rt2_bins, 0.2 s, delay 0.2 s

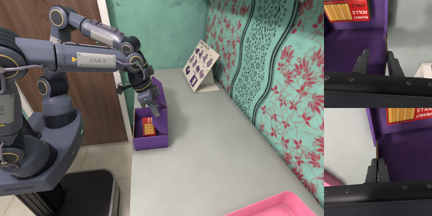R 571 -98 993, 32 -3 -95, 7 100 0, 2. L 566 96 990, 34 -5 -94, 15 99 0, 36. Base. Camera 550 -642 1402, 6 81 -58, 99 -11 -4

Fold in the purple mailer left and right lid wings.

0 117 128 122 127 102 128 255 115 132 122 129 116 61 153 128 128 128
